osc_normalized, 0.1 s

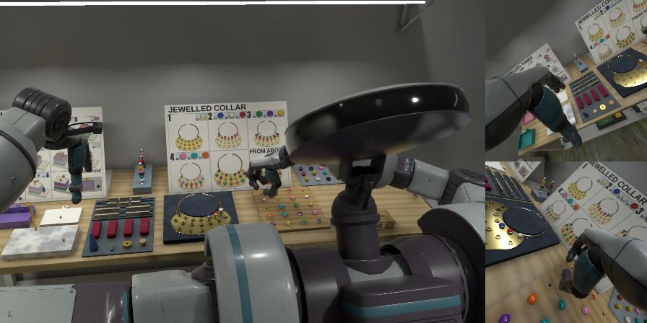R 802 -4 47, 6 4 -100, 85 53 7, 9, tips 24 37 133, 26 79 135, 9 54 93. L 603 495 252, 0 0 -100, -100 0 0, 119, tips 21 14 152, 30 -130 154, 6 -130 154. Base. Camera -352 283 795, 87 -17 -47, -18 -98 2

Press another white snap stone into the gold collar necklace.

[0.008, -0.021, -0.032, 0.003, -0.001, -0.007, 0.85, 0.000, 0.000, 0.000, 0.000, 0.000, 0.000, 0.000, 0.000, 0.000, 0.000, 0.000, 0.000, 0.000, 0.000, 0.000, -1.00, 0.000, 0.000, 0.000, 0.000, 0.000, 0.000, 0.000, 0.000, 0.000, 0.000, 0.000, 0.000]
